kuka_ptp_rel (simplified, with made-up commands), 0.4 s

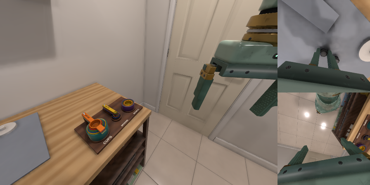R joints 145 39 -90 112 -95 127 -148, 383 -150 278, 0 0 -100, 0 100 0, 110. L joints 110 119 -93 91 -131 114 14, 223 689 25, 0 0 -100, 98 -18 0, 24. Torso joints 219. Base. Camera 207 14 411, 82 13 -55, 15 -99 0

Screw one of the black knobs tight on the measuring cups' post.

R: PTP_REL {A1 0.08, A2 -0.03, A3 0.01, A4 -0.06, A5 0.01, A6 0.06, A7 -0.04}
L: PTP_REL {A1 -2.47, A2 -0.33, A3 6.14, A4 -0.14, A5 -1.97, A6 5.86, A7 -3.19}
L: GRIP(0.0)
